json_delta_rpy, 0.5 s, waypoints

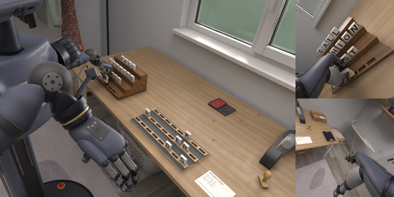R 513 -203 1225, 0 0 -100, 100 0 0, 96, tips 15 -12 123, 21 106 124, 4 106 125, -13 107 122, -28 104 102. L -11 686 851, -14 12 -98, -53 -85 -3, 7, tips 15 -35 124, 24 -57 125, 6 -58 125, -10 -43 56, -22 -42 51. Base. Camera 680 -490 1646, -26 78 -58, 93 36 8

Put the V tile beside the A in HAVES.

{"right": {"position": {"x": 0.8, "y": 0.1, "z": -0.9}, "rotation": {"roll": 0.0, "pitch": 0.1, "yaw": 0.0}}, "left": {"position": {"x": 0.0, "y": 0.0, "z": -6.0}, "rotation": {"roll": 0.2, "pitch": 0.2, "yaw": 0.1}, "grip": 0.00, "thumb": {"thumb_x": 1.2, "thumb_y": -14.4, "thumb_z": -4.6}, "index": {"index_x": -1.7, "index_y": 7.7, "index_z": -2.8}, "middle": {"middle_x": -0.8, "middle_y": 6.8, "middle_z": -3.0}, "ring": {"ring_x": -0.1, "ring_y": 0.6, "ring_z": 0.1}, "little": {"little_x": 0.4, "little_y": 0.0, "little_z": -0.1}}, "base": {"forward": -0.1, "left": 0.2, "turn_left": 0.0}}
